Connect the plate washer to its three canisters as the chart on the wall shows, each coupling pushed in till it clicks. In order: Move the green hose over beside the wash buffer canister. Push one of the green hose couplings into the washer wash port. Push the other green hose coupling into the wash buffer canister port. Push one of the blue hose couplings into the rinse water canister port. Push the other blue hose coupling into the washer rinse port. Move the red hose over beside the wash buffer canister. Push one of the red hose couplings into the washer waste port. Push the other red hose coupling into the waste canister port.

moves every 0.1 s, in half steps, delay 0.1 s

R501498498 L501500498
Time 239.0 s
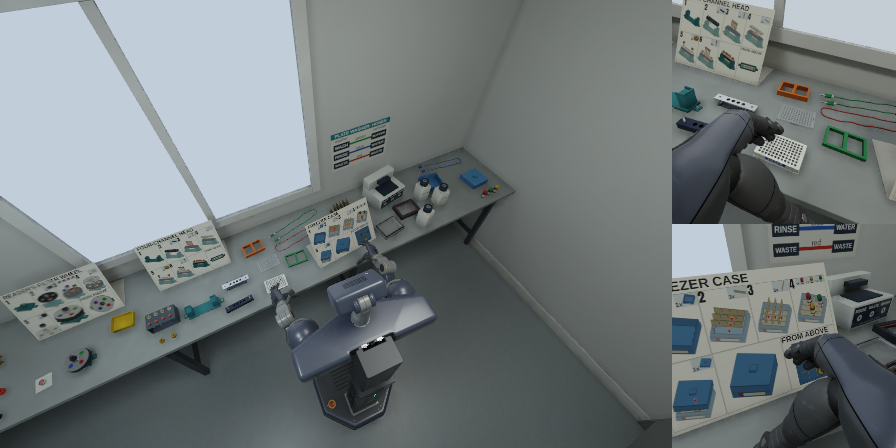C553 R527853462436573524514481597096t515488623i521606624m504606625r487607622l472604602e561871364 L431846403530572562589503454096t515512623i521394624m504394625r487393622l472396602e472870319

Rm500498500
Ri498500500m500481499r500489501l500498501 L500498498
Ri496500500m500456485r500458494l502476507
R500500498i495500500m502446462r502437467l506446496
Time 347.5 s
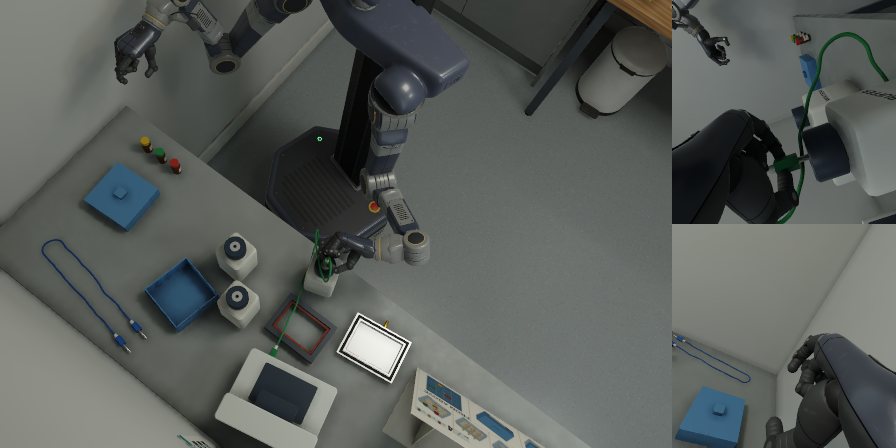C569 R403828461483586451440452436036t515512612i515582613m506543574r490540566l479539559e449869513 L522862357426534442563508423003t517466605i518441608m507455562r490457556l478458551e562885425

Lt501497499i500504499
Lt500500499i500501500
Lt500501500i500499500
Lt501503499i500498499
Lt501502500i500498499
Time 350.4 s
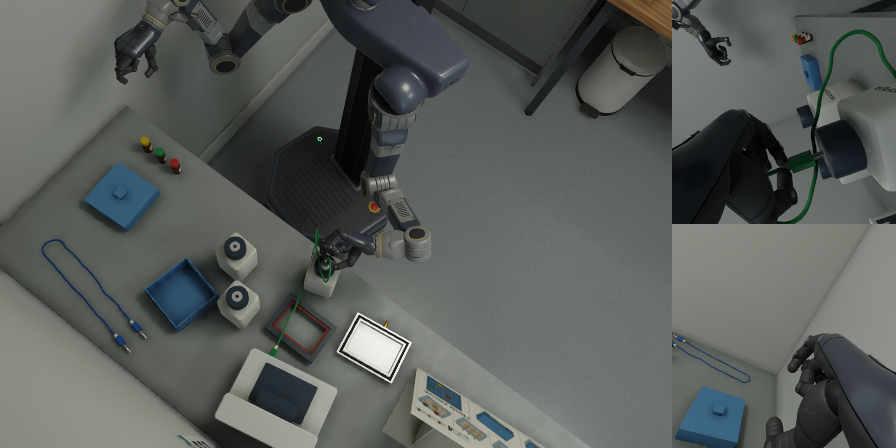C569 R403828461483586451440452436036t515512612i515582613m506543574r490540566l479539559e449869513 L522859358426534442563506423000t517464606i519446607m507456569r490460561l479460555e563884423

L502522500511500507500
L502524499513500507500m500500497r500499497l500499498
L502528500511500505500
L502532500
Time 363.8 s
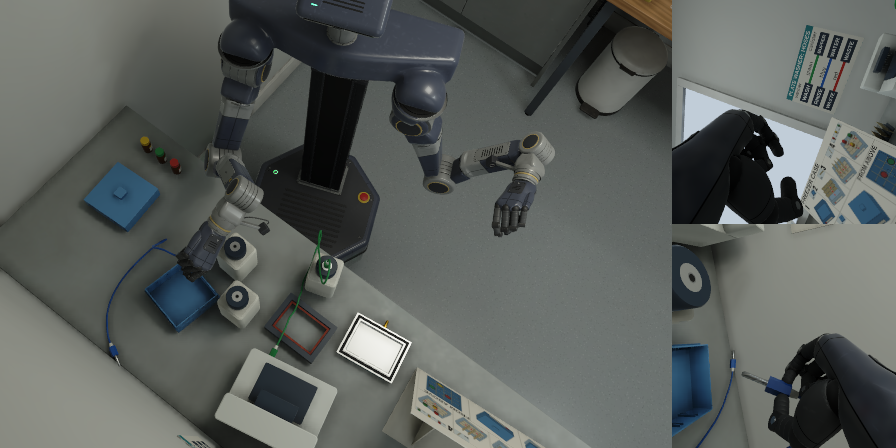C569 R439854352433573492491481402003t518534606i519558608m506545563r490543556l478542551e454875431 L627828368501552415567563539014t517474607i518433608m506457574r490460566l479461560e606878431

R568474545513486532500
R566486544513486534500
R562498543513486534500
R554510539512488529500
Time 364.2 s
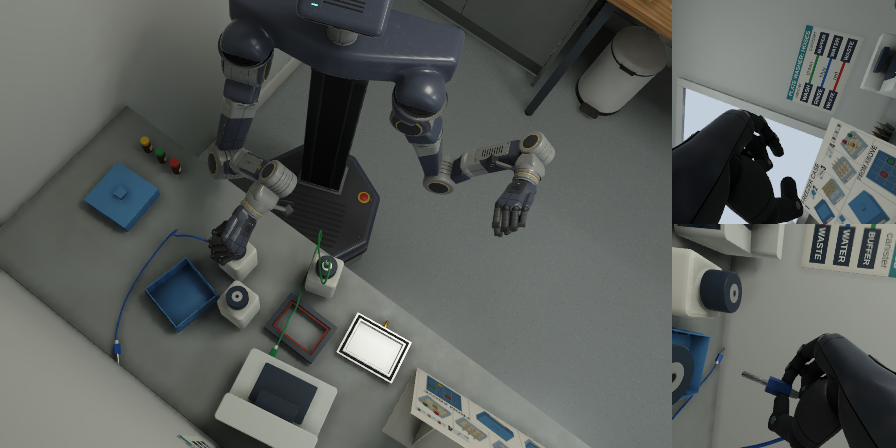C569 R455848362416552488508490401003t518534606i519558608m506545563r490543556l478542551e457875431 L628828368501552415567563539014t517474607i518433608m506457574r490460566l479461560e606878431

R546520533511488525500
R528526523508492518500
R513526513504496509500t503517490i503484491
R505516505t502512493i502488494m500500499r499501499l500500499
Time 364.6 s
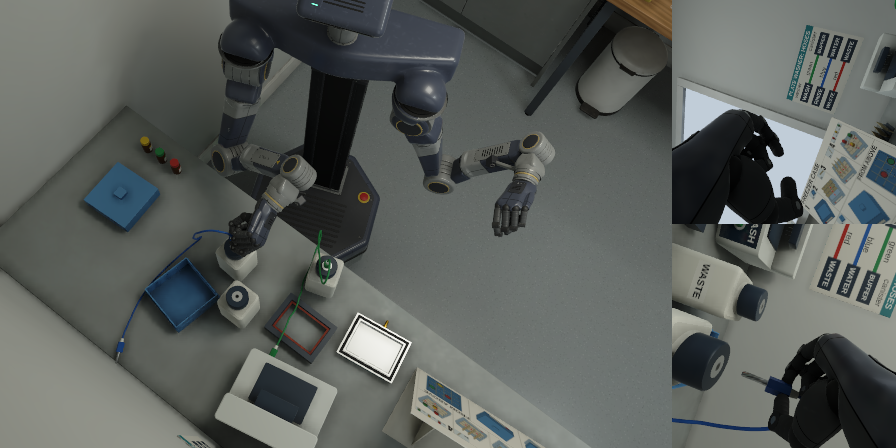C569 R464851368409538485516499401003t518534606i519558608m506545563r490543556l478542551e460879436 L628828368501552415567563539014t517474607i518433608m506457574r490460566l479461560e606878431

R500506502502500500500t501509496i501492497
hold
R498498501500500500500t501509495
L499498504
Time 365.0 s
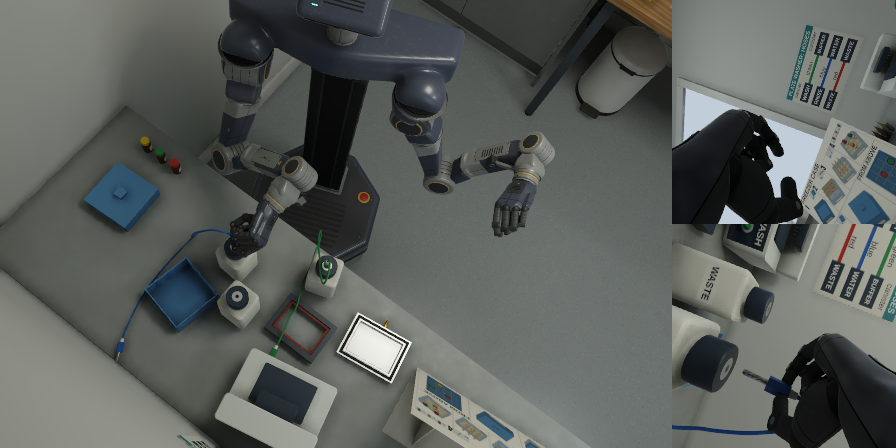C569 R464853368409538485516500401004t519533607i518558608m506545562r489543555l478542550e460879438 L628828368501552415567563539014t517474607i518433608m506457574r490460566l479461560e606878431

hold
R499500504
hold
hold
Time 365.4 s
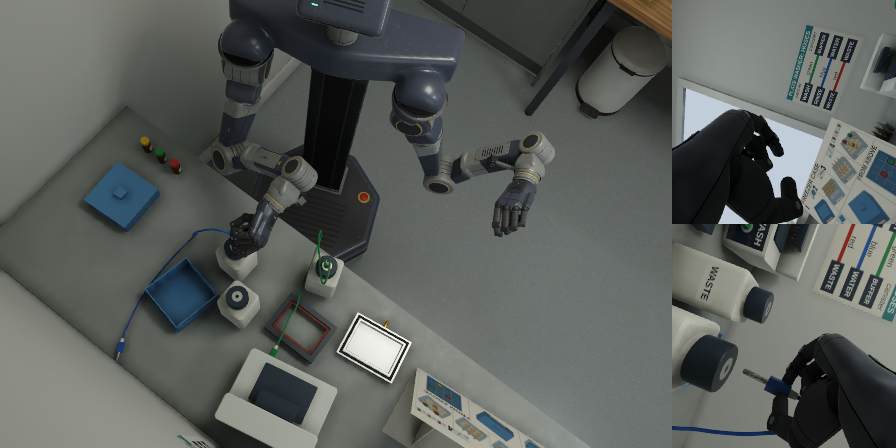C569 R464853368409538485516500401004t519533607i518558608m506545562r489543555l478542550e460879438 L628828368501552415567563539014t517474607i518433608m506457574r490460566l479461560e606878431

hold
hold
hold
R497512503503500505500
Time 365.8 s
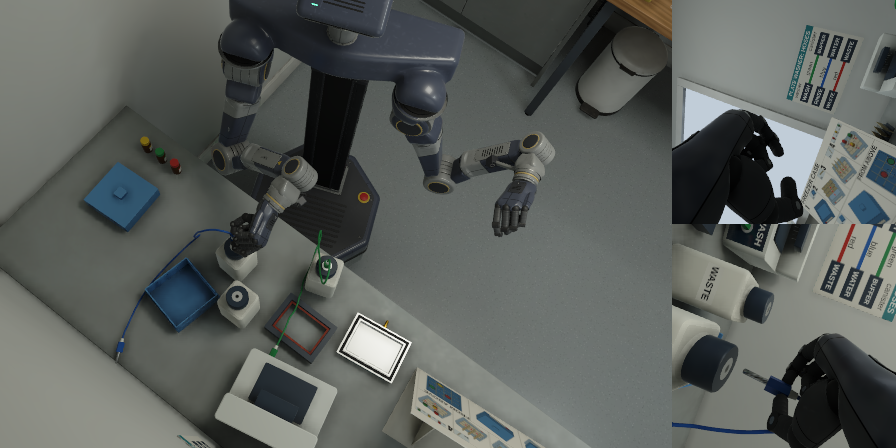C569 R464853368409538485516500401004t519533607i518558608m506545562r489543555l478542550e460879438 L628828368501552415567563539014t517474607i518433608m506457574r490460566l479461560e606878431

R497524503508500508500
R497522503
R497512503
R497510503
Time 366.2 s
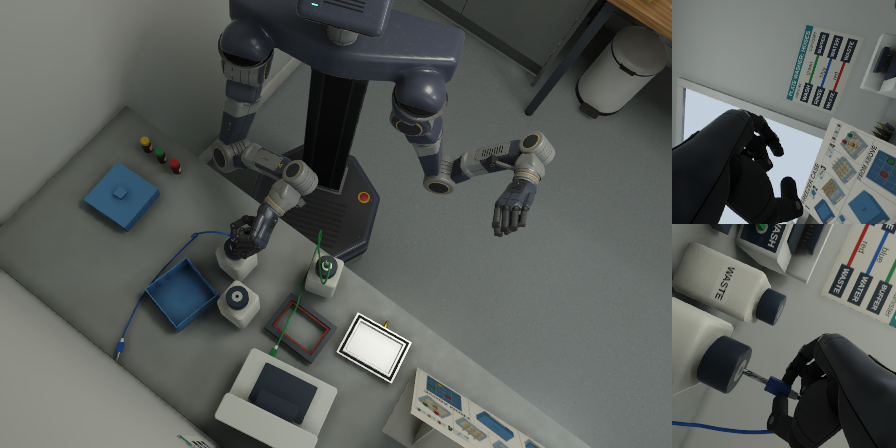C569 R464857368407535486516505401004t519533607i518558608m506545562r489543555l478542550e460880440 L628828368501552415567563539014t517474607i518433608m506457574r490460566l479461560e606878431

R499510504
R500512502
R500512502
R498512501494500499500
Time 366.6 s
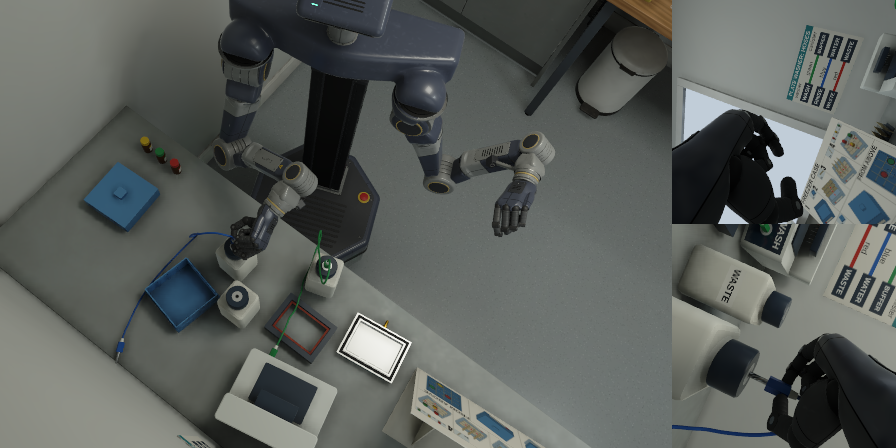C569 R464859368407535486516505401004t519533607i518558608m506545562r489543555l478542550e460881443 L628828368501552415567563539014t517474607i518433608m506457574r490460566l479461560e606878431

R497514503490500498500
R499518504492500498500t501511494i502489494m500500501l500500501
R499520504494500499500t502513493i502488493r500500501
Rt503514492i503486492
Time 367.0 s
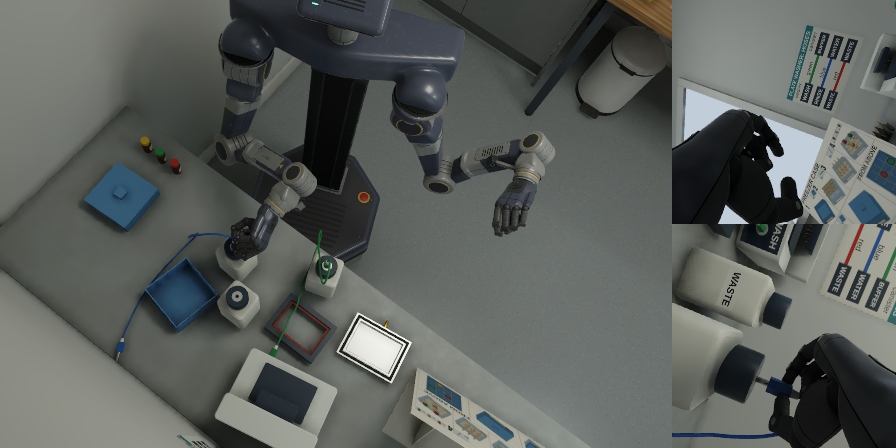C569 R464861369408535485516499401003t517533606i518558608m506545562r489543555l478542550e460883447 L628828368500552415567563539014t517474607i518433608m506457574r490460566l479461560e606878431

Rt503516491i503485491l501500500
Rt504518490i504483490
hold
R500506502t504516491i503484491
R500504502t504513493i503487493r500500499
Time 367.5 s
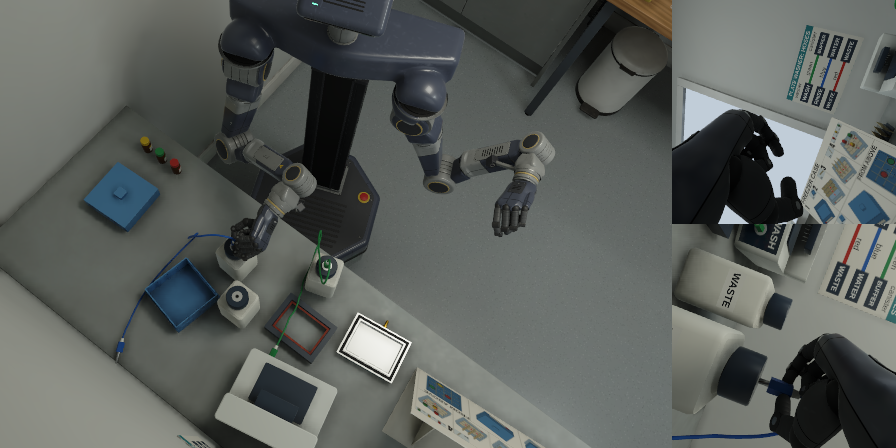C569 R464862368408535484516497401003t517534606i518558608m506545563r490543556l478542551e461883449 L628828368501552415567563539014t517474607i518433608m506457574r490460566l479461560e606878431

R500500500t503511494i502488494
Rt503510495i502490495
Rt503509496i502491496
Rt502508496
